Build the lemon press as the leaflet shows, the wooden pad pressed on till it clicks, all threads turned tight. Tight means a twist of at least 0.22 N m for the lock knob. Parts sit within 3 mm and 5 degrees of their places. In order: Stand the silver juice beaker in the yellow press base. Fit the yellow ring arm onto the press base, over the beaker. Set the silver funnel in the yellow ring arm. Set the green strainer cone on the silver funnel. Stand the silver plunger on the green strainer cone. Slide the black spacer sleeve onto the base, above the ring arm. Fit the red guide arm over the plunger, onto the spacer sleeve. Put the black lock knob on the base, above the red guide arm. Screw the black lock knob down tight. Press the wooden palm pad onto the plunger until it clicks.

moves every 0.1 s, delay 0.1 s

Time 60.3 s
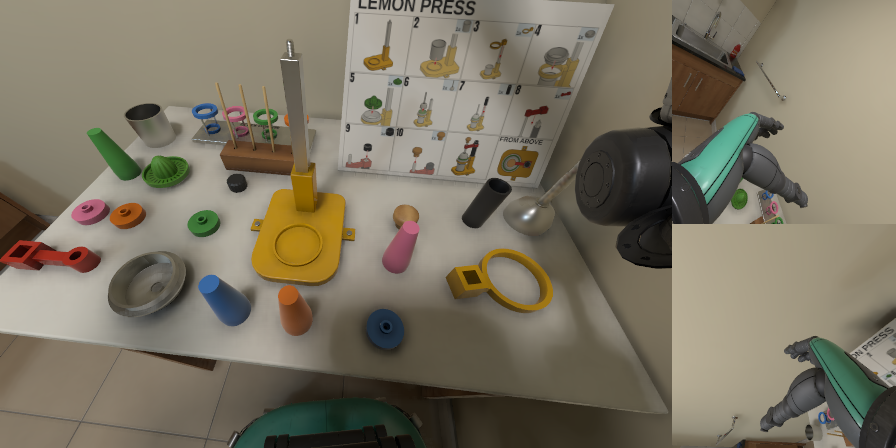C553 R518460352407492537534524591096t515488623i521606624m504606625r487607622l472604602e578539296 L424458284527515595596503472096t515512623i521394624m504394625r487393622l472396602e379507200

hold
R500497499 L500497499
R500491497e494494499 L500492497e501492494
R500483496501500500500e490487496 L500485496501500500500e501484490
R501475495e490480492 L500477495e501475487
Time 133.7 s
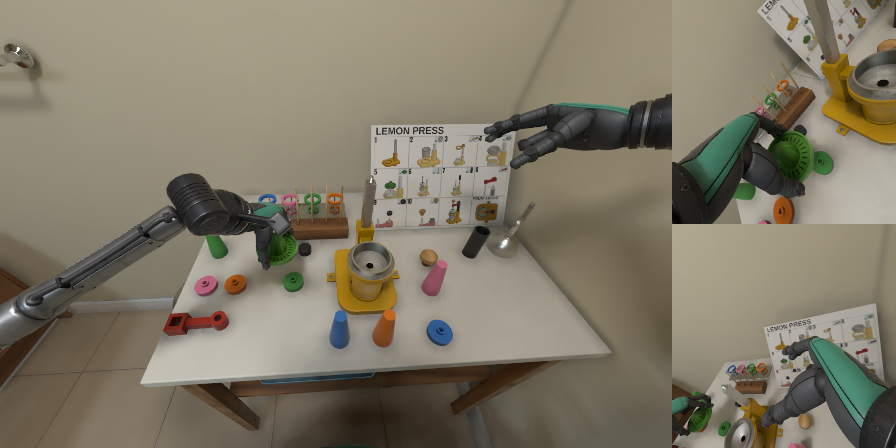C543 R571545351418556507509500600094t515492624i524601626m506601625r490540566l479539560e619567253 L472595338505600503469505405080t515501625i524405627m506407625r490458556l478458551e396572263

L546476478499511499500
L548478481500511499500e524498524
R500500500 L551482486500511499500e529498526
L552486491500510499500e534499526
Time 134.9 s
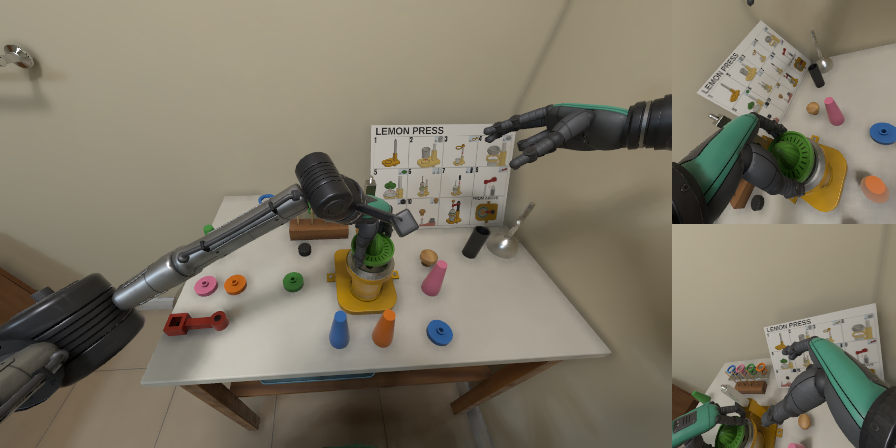C543 R571545351418556507509500600094t515492624i524601626m506601625r490540566l479539560e619567253 L520589334509600501440506420080t515501625i524405627m506406625r490458556l478458551e426572284

L499500500
hold
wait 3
L500501500500500499500
L500503500
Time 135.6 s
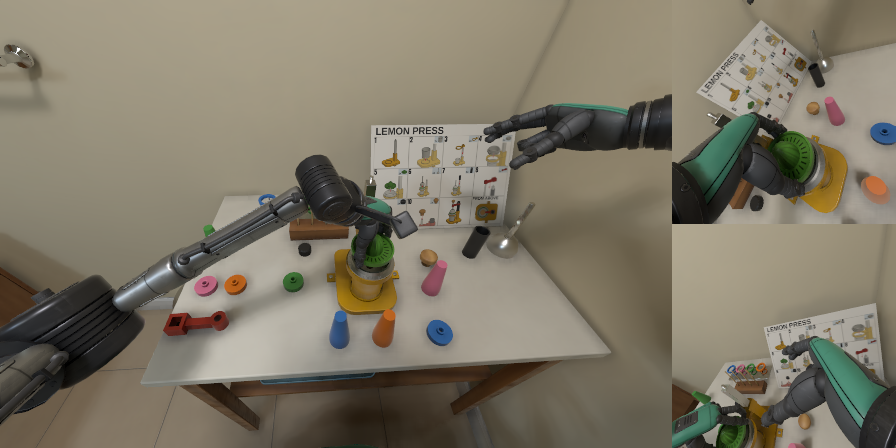C543 R571545351418556507509500600094t515492624i524601626m506601625r490540566l479539560e619567253 L520589334509600501440506420080t515501625i524405627m506407625r490458556l478458551e426572283

L500507500499500498500
L500509500498500498500
L499511500
L499510500
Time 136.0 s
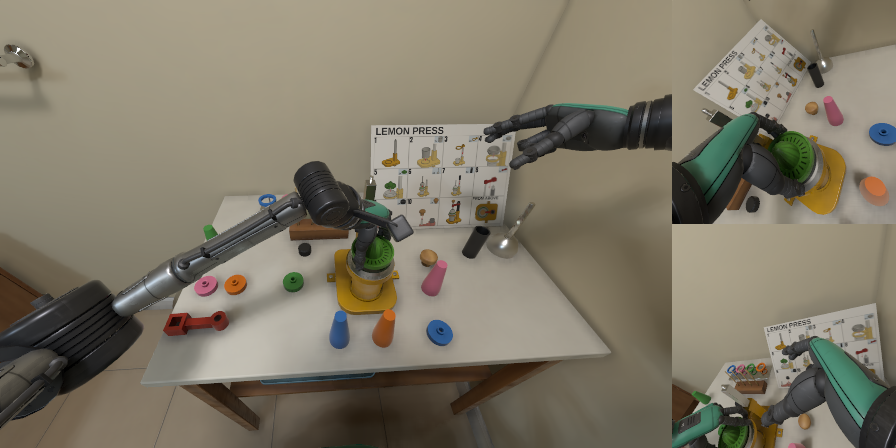C543 R571545351418556507509500600094t515492624i524601626m506601625r490540566l479539560e619567253 L520592334511599500440507420080t515501625i524405627m506407625r490458556l478458551e426574282

L500507500
L500504500
hold
hold
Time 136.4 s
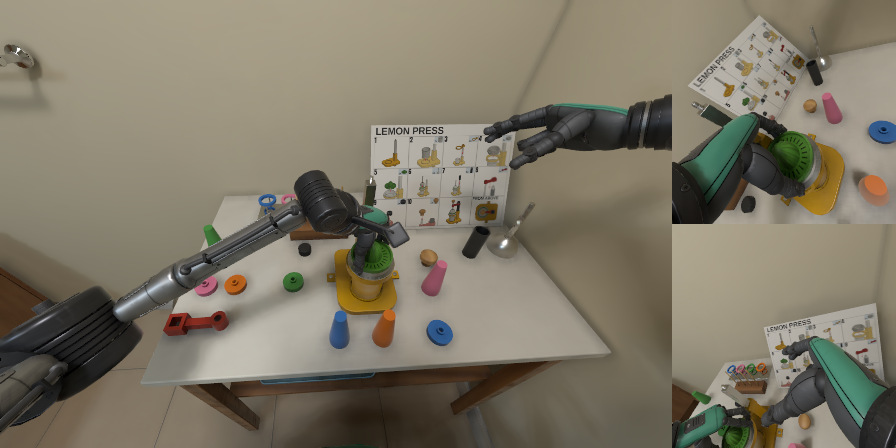C543 R571545351418556507509500600094t515492624i524601626m506601625r490540566l479539560e619567253 L520595334512599500440507420080t515501625i524405627m506407625r490458556l478458551e425575281

hold
Lt500492501i499501500m500507500
L500500499t500499500i500501500m500501500
Lt500501500i500499500m500499500
Lt500501500i500498499m500498500
Lt500501500m500497500
Lm500497500
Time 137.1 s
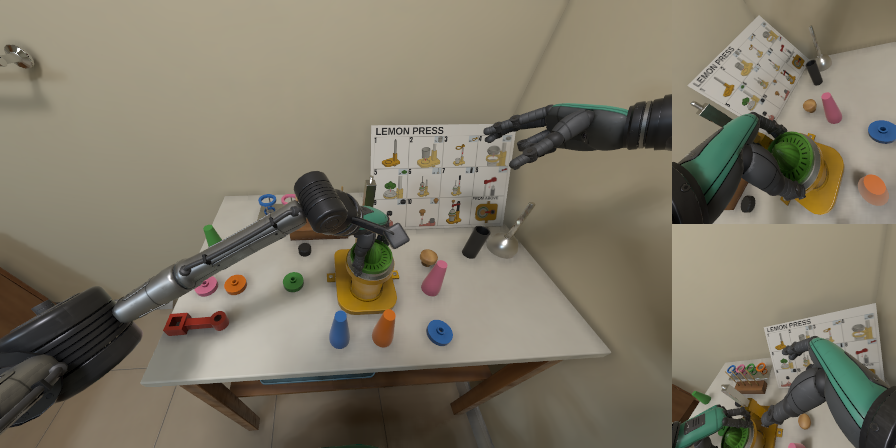C543 R571545351418556507509500600094t515492624i524601626m506601625r490540566l479539560e619567253 L520595334512599500440507420084t515504625i523405627m506405625r490458556l478458551e425575281

Li500497499
Lt500500501i501496499
hold
Li501495499
Li500497499
Li500498500
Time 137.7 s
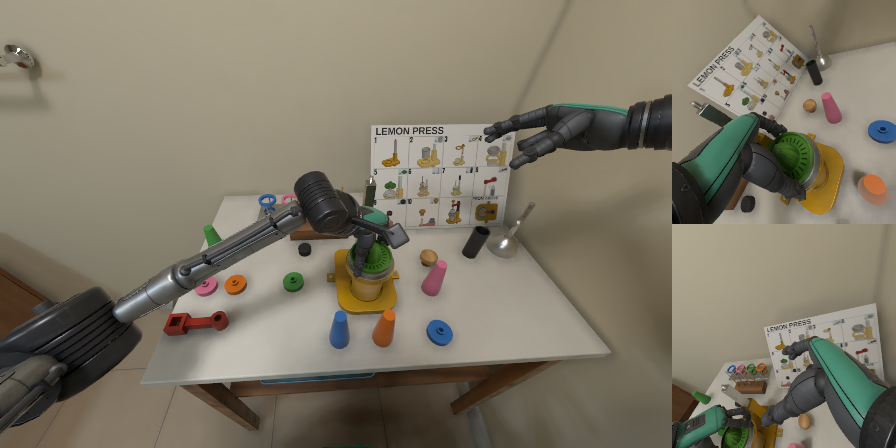C543 R571545351418556507509500600094t515492624i524601626m506601625r490540566l479539560e619567253 L520595334512599500440507420087t515505625i524404627m506403625r490458556l478458551e425575281

R500500501t500503500i500499500m500497500 L500498500
R501500505499502498500t500508500i500494500m500492500 L499493500i500502500
R503501511498504496500t500512500i500490500m500488500 L498486500i500503501
R508502519496506493500t500511500i500490499m500488500 L496475500500500499500t500501500i500499500m500497500r500501502l500501501
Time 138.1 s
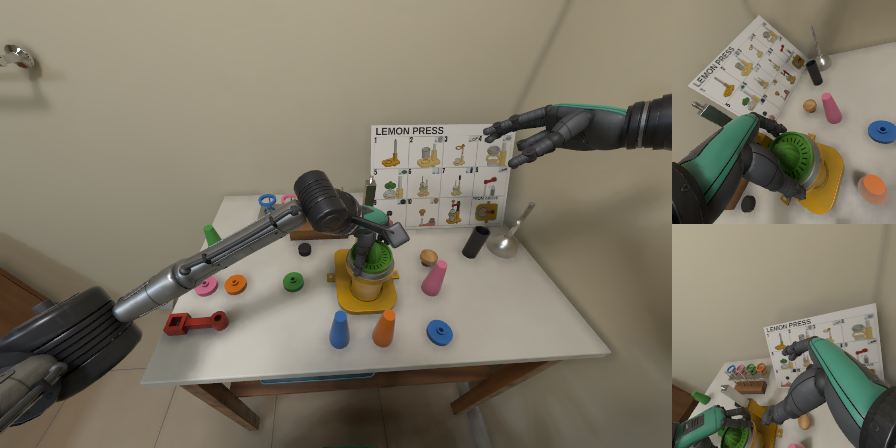C543 R571546352418557508510500600088t515496625i524599626m506598625r490540566l479539560e619566253 L520594334512599499440507420086t515505625i524404627m506403625r490458556l478458551e425575281

R512504526494509490500t500511500i500491499m500488500 L494466499499500499500t500502500i500496499m500495500l500500503
R517505530493511488500t500512500i500490500m500488500 L489463493497498496500t500503499i500495498r500501506l500501504
R520506530492512487500t500511500i500488500m500488500 L482465487495496493500i500495499r500501504l500501502
R523507528492512487500t500510500i500488500m500489500 L471473483493494489500l501502504e472501488
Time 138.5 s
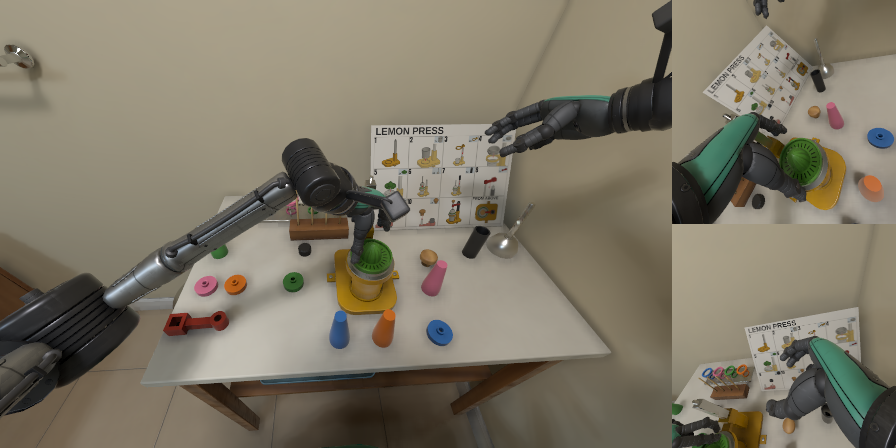C543 R576548361427567512521506598059t515510625i524586625m506582625r490540566l479539560e621558259 L517582333514599498441507420090t515507625i524404627m506398625r490459559l478459554e424571283

R524509526493512487500t500508500i500490500m500495500 L462481483492493487500t500501500i500494499r500500502
R526511523493512486500t500502500i500495500m500496500 L455491488491492485500t500501500l501501504
R527512520492512486500t500503500i500497500 L452498494490492485500r500500502l501500502
R529515516492512486500t500503499i500498499m500497499 L451502499490492485500r500500502l501500502
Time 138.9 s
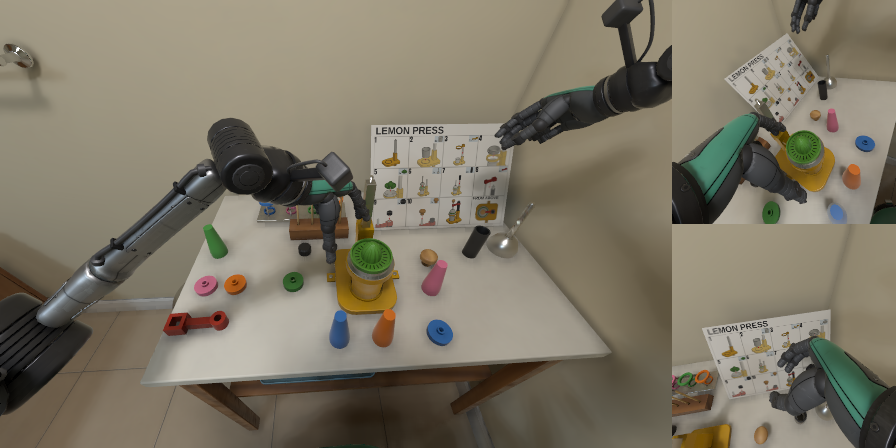C543 R587552372443581515538511592038t515520625i524573626m506573625r490540566l479539560e617554270 L504573326532594491450508414095t515508624i524399626m506398625r490459563l478461558e411573275

R530517513493512486500t501511498i499494499m500494499r500500498l500501498 L452501501490492485500r500500502
R530519508493512487500t500501500i500499500m500501500r499500500l500501500 L453500503490492485500r500500502l500500501
R529521504492512487500i500501501m500502501 L454498504490492485500
R528524500492512487500r500500501l500500501 L456496504491492485500
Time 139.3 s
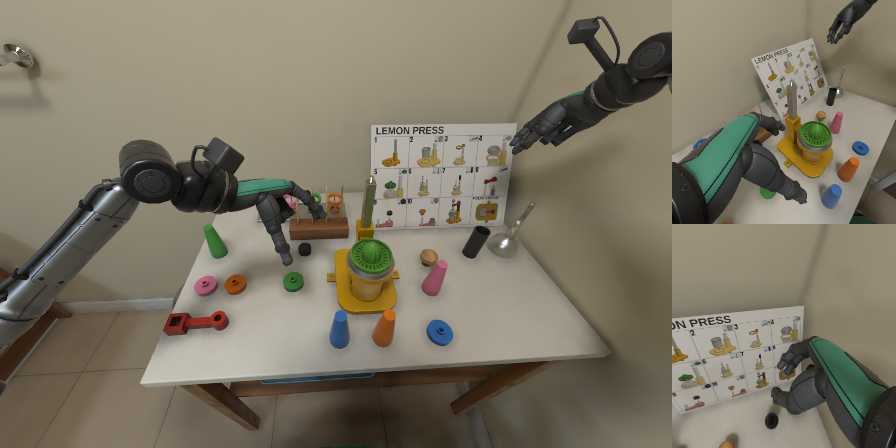C543 R600558378461591514555511583027t515527624i523569625m506568625r490540565l479539559e614551275 L485573326553583484462506408095t515508624i524398625m506398625r490459565l479461560e397577259

R526526496492512486500m500501500 L460495503491493486500
R524527492493512486500 L470495502493495490500
R521528488493512486500 L480496501495496493500
R518529485493512487500 L491497501
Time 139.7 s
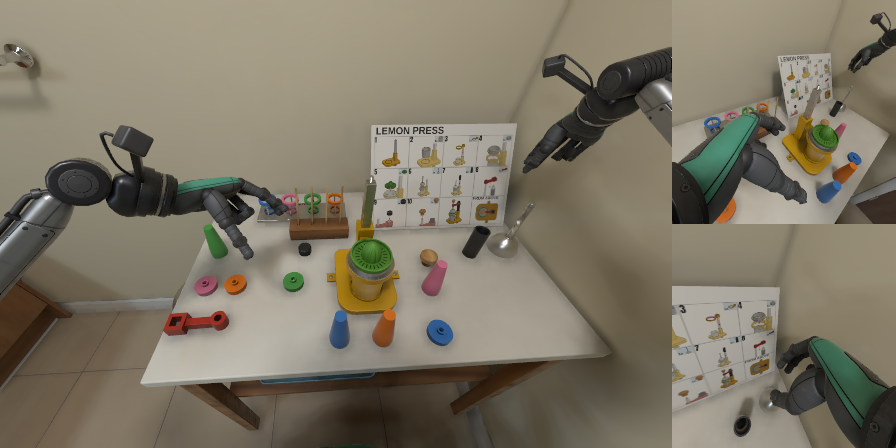C543 R612569377481598509570508571034t515523624i524571626m506571625r490540566l479539560e613552276 L469571327569570481472501404095t515508624i523398625m506398625r490459566l479461560e390576247

R515527484493511488500 L497499500
R511521487494508491500
R507514491496505494500
R502507495 L500500500
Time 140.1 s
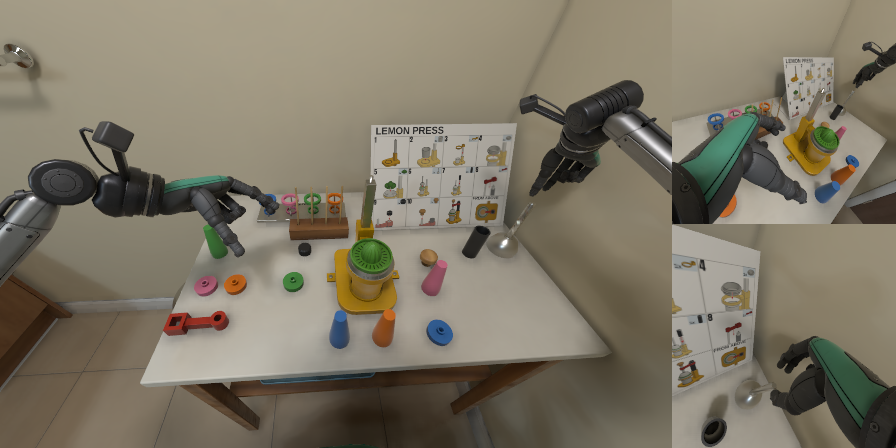C543 R619580371497600501581501559034t515523624i524571626m506571625r490540566l479539560e614554274 L467570327572567481474500403095t515508624i523398625m506398625r490459566l479461560e389576246

R500502497
hold
R500499500
hold
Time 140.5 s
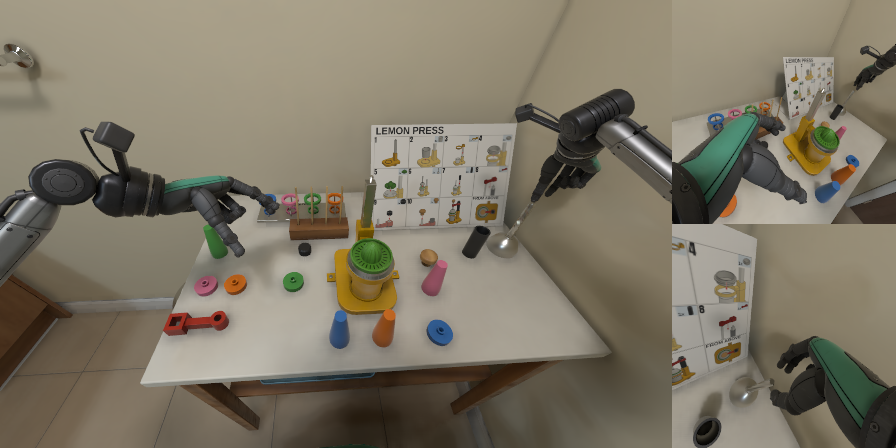C543 R620582370500600500582500557034t515523624i524571626m506571625r490540566l479539560e615554273 L467570327571567481474500404095t515508624i523398625m506398625r490459566l479461560e389576246

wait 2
R500504500
R499510500
R499518500
R499523500501500500500
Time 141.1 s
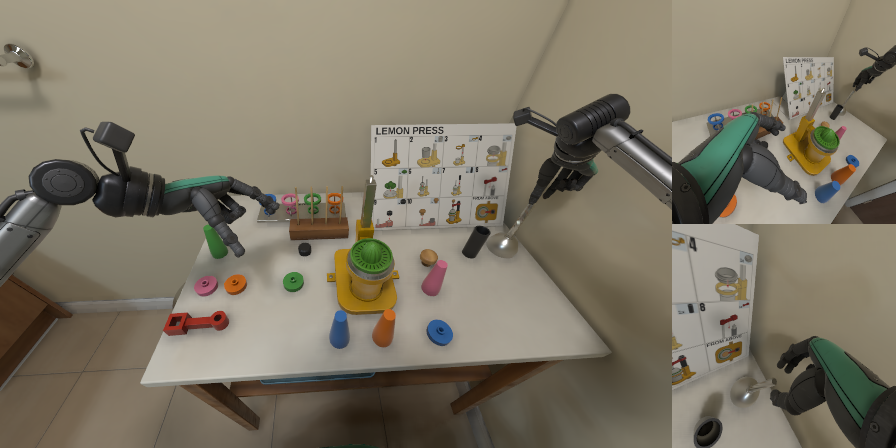C543 R620584370500600500582500557034t515523624i524571626m506571625r490540566l479539560e615554273 L467570327571567481474500404095t515508624i523398625m506398625r490459566l479461560e389576246

R500524500
R500520500
R500514500
R500509500
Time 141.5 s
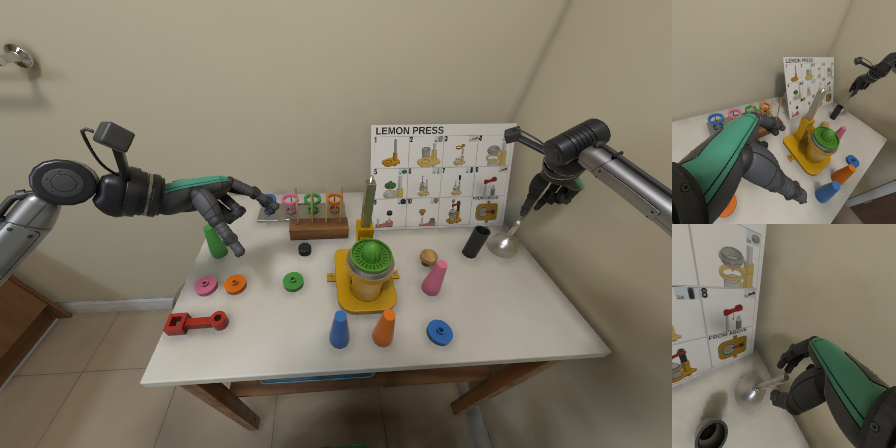C543 R619593370500600501582500558034t515523624i524571626m506571625r490540566l479539560e615557272 L467570327571567481474500404095t515508624i523398625m506398625r490459566l479461560e389576246

R500504500
hold
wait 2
R500500500t500506500i500494500m500495500
R499500500
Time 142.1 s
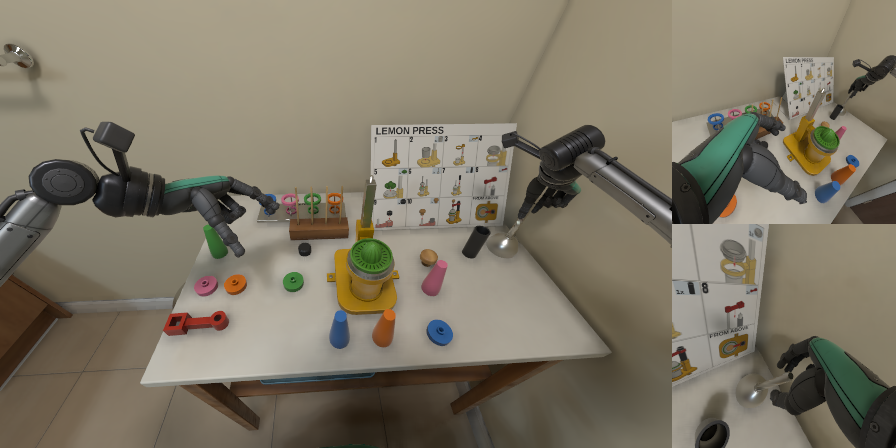C543 R619595370500600501582500558034t515523624i524571626m506571625r490540566l479539560e615558271 L467570327571567481474500404095t515508624i523398625m506398625r490459566l479461560e389576246

Ri500493500m500495500
Rt500505500i500493500m500495500
R500500500t500504500i500494500m500495500
Rt500504500i500493500m500495500
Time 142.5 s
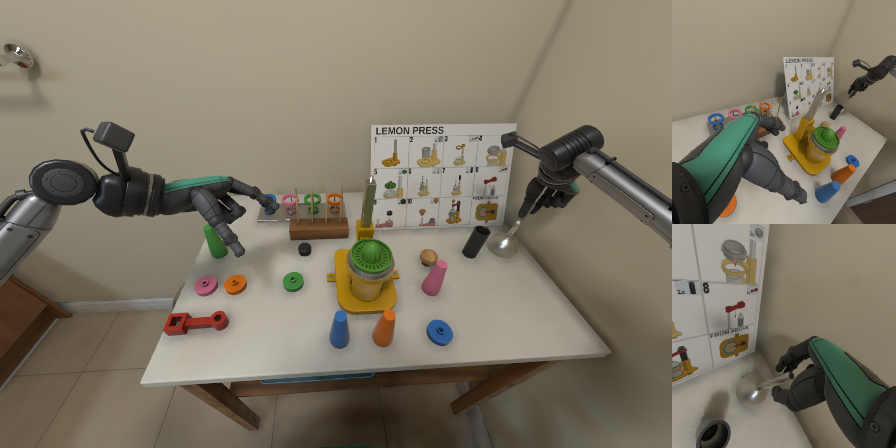C543 R619595370500600501582500558021t515529625i524563626m506565625r490540566l479539560e614558271 L467570327571567481474500404095t515508624i523398625m506398625r490459566l479461560e389576246

Rt500505500i500493500m500495500
Rt500505500i500493499m500495500
Rt500505500i500493499m500495500
Rt500500499i500498499m500497500
